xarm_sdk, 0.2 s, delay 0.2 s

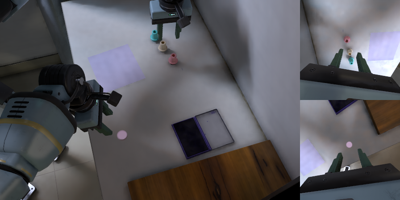R 445 142 112, 27 16 -95, 51 -86 0, 48. L 457 479 123, 0 0 -100, -81 -59 0, 42. Camera 705 -94 809, -24 43 -87, 88 48 -1
right.set_servo_cartesian([445.2, 142.2, 111.8, 179.9, -18.1, 31.0])
right.set_gripper_position(368)
left.set_servo_cartesian([456.5, 479.0, 122.8, -180.0, 0.0, -54.0])
left.set_gripper_position(326)

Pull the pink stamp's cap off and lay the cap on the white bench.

right.set_servo_cartesian([444.1, 141.3, 115.5, 179.8, -17.9, 31.0])
left.set_servo_cartesian([454.3, 479.2, 126.7, -180.2, 0.2, -54.0])
